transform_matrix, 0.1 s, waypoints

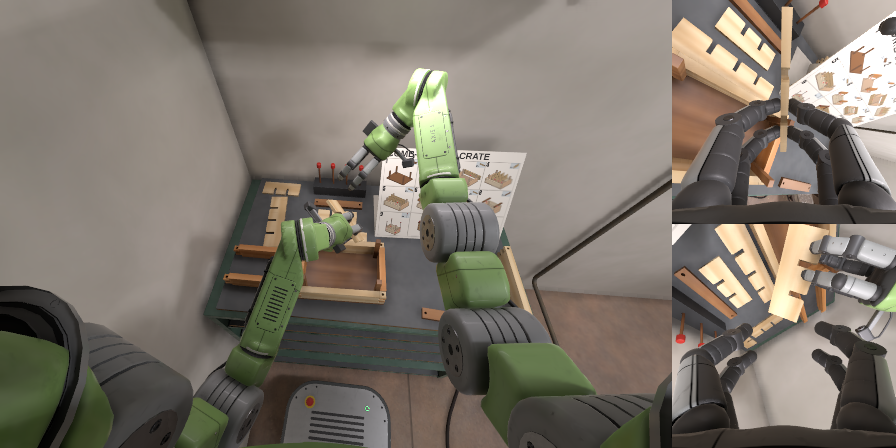R 620 12 303, -17 55 -82, -87 30 38, 69, tips 18 -42 146, 18 42 146, -18 42 146, -18 -42 147. L 517 15 201, 62 -33 -71, 34 -70 63, 2, tips 19 9 146, 18 -9 146, -18 -9 146, -18 9 146. Base. Head 6 54. Camera 107 7 802, 58 6 -81, 10 -100 0
right matrix: -0.453 -0.875 -0.173 0.620 -0.783 0.297 0.546 0.012 -0.427 0.383 -0.819 0.303; gripper: 0.069; thumb: 0.018 -0.042 0.146; index: 0.018 0.042 0.146; middle: -0.018 0.042 0.146; ring: -0.018 -0.042 0.147
left matrix: 0.705 0.344 0.620 0.517 0.634 -0.698 -0.334 0.015 0.318 0.629 -0.710 0.201; gripper: 0.002; thumb: 0.019 0.009 0.146; index: 0.018 -0.009 0.146; middle: -0.018 -0.009 0.146; ring: -0.018 0.009 0.146
base: 0.000 0.000 0.000
head: 0.098 0.950

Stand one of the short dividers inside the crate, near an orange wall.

right matrix: -0.452 -0.875 -0.173 0.620 -0.783 0.297 0.546 0.012 -0.427 0.382 -0.820 0.365; gripper: 0.068; index: 0.018 0.042 0.147; middle: -0.018 0.042 0.147; ring: -0.018 -0.043 0.147
left matrix: 0.863 0.382 0.331 0.481 0.470 -0.847 -0.248 0.037 0.186 0.370 -0.910 0.175; gripper: 0.000; thumb: 0.019 -0.006 0.139; index: 0.018 0.012 0.135; middle: -0.018 0.013 0.135; ring: -0.018 -0.014 0.134
head: 0.091 0.945
